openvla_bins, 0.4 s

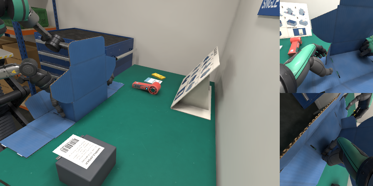R -305 84 670, 21 97 8, 44 -17 88, 8, tips 17 34 123, 21 47 124, 11 68 127, -12 47 122, -28 49 110. L -212 -62 862, -21 96 -21, -92 -13 36, 56, tips 15 -12 124, 21 -83 125, 4 -82 125, -13 -82 122, -27 -84 110. Base. Camera 1244, 9 -87 -48

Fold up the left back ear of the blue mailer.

128 128 128 128 128 128 0 128 128 128 128 128 128 128 128 128 128 128 128 128 128 128 112 149 95 165 152 59 144 128 128 128 128 129 128 128 128 128 128 128 128 128 128 128 128 128 128
